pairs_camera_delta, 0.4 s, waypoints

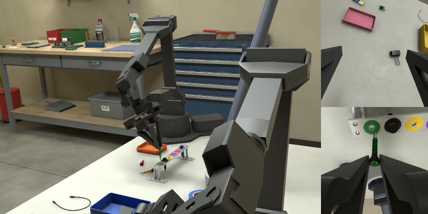R -6 108 1243, 47 88 -2, 53 -27 80, 11. L -66 207 573, -67 47 57, 34 -50 80, 66. Camera 551, -6 -96 -27

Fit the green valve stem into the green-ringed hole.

R: position x=-1 y=+7 z=-1 rotation rx=-0.1 ry=+0.0 rz=+0.2 grip=-10 | L: position x=+0 y=+0 z=+0
